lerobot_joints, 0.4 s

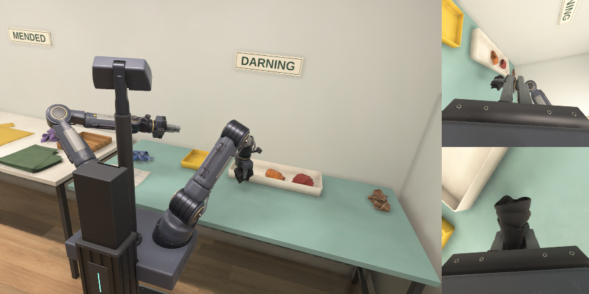R joints 11 28 2 86 -22 51 45, 548 -329 127, 23 2 -97, -69 -70 -18, 27. L joints 63 26 95 120 -159 -1 -174, 470 27 356, 63 -76 -18, -15 -34 93, 8. Torso joints 458. Base. Camera -791 -537 861, 89 23 -40, 28 -96 8
{"right_j1.pos": 11.4, "right_j2.pos": 27.5, "right_j3.pos": 2.0, "right_j4.pos": 86.4, "right_j5.pos": -21.9, "right_j6.pos": 50.9, "right_j7.pos": 44.7, "right_grip.pos": 24, "left_j1.pos": 62.6, "left_j2.pos": 26.1, "left_j3.pos": 94.5, "left_j4.pos": 119.8, "left_j5.pos": -158.9, "left_j6.pos": -0.8, "left_j7.pos": -173.5, "left_grip.pos": 7, "t1.pos": 458.0, "forward.pos": 0.0, "left.pos": 0.0, "turn_left.pos": 0.0}

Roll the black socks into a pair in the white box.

{"right_j1.pos": 8.7, "right_j2.pos": 32.8, "right_j3.pos": -0.1, "right_j4.pos": 77.2, "right_j5.pos": -20.0, "right_j6.pos": 49.2, "right_j7.pos": 55.6, "right_grip.pos": 23, "left_j1.pos": 62.7, "left_j2.pos": 26.2, "left_j3.pos": 94.5, "left_j4.pos": 119.8, "left_j5.pos": -158.9, "left_j6.pos": -0.8, "left_j7.pos": -173.5, "left_grip.pos": 8, "t1.pos": 458.0, "forward.pos": 0.0, "left.pos": -0.1, "turn_left.pos": 0.0}
